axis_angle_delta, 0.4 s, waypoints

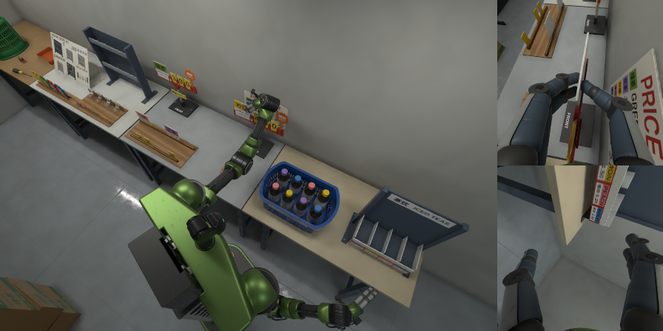R 465 -537 109, 90 -20 -39, 43 29 85, 126, tips 0 -75 146, 12 74 147, -12 74 147. L 658 573 315, -37 64 -67, 90 42 -9, 0, tips 0 7 145, 12 -7 146, -12 -7 146. Base. Camera 4 -285 1442, 32 41 -86, 78 -62 -1

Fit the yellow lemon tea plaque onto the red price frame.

right position: 0.0 0.0 0.0; index: 0.0 0.0 0.0; middle: 0.0 0.0 0.0
left position: -0.1 0.5 -0.2; rotation: -0.90 -0.43 0.03 1.7; thumb: 0.0 -1.7 -0.8; index: 0.0 1.8 -0.9; middle: 0.0 1.5 -0.7
